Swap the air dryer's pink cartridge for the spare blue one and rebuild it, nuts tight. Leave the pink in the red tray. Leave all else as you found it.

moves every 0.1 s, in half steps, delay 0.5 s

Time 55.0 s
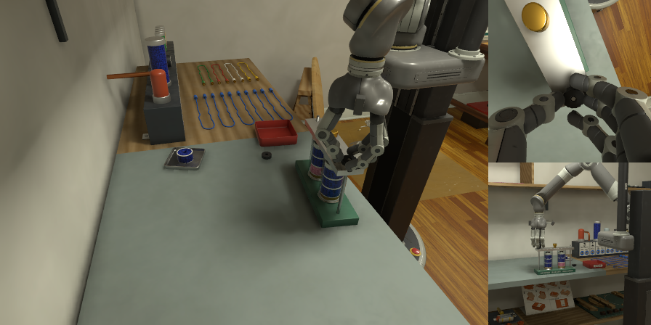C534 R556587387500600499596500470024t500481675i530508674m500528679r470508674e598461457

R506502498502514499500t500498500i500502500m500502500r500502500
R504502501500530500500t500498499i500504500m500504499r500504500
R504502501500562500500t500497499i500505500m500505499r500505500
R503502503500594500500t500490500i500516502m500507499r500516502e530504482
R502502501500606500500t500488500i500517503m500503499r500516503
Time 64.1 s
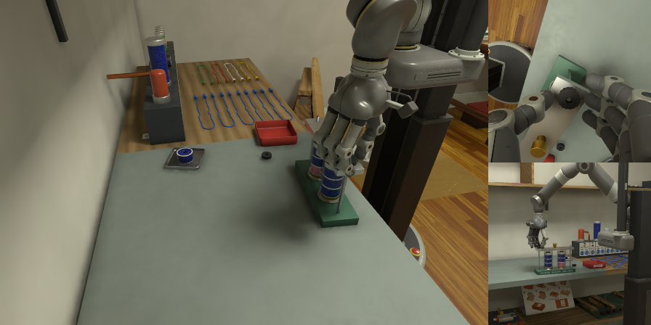C534 R558587387500600500410500456042t500466675i530531678m500532678r470531678e617465445

R500500500500606500500
R498500501500606500500
R498500501502606499500e540546471
R500502500502608499500
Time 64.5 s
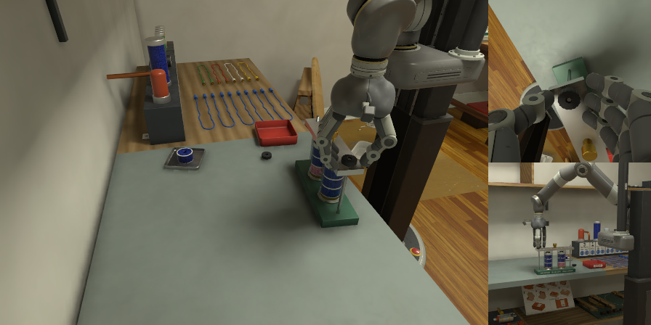C534 R558587387500600500407500536042t500466675i530531678m500532678r470531678e626471440

R500502500500606500500
R499500502500606500500
R499500502500606500500
R500500500500608500500e531562475
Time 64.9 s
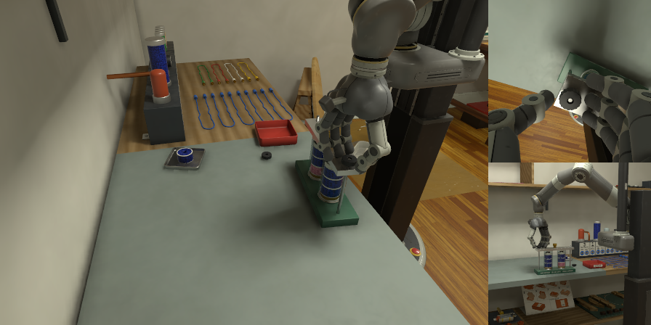C534 R557587387500600500463500593042t500466675i530531678m500532678r470531678e634478434

R500500500500608500500
R498502501500598500500
R499502502500560500500
R501500502500520500500
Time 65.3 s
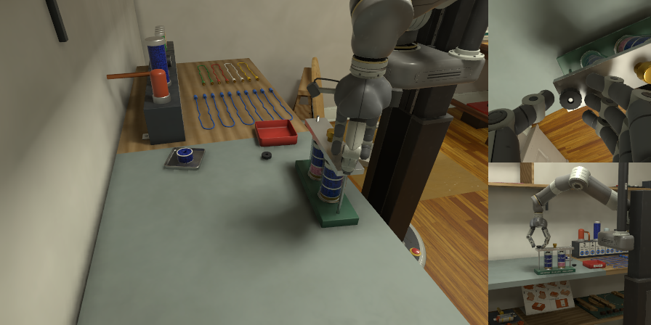C534 R557587387500600500543500590042t500466675i530531678m500532678r470531678e642489428

hold
hold
R498500501t500503500i500497500m500496500r500496500
R498500499500494500500t500511500i500489500m500488500r500488500
